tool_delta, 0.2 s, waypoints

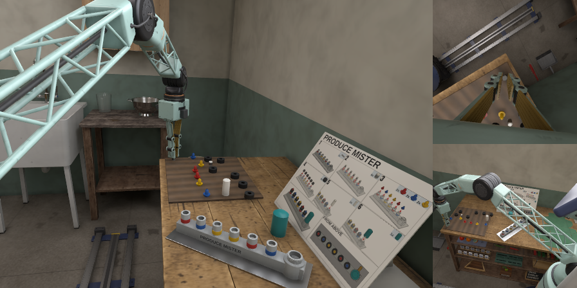R -165 467 1193, 0 100 0, 45 0 89, 15. Base. Camera 1374, 2 33 94, 100 -6 0

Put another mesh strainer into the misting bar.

R496496493500500500496 B500500500
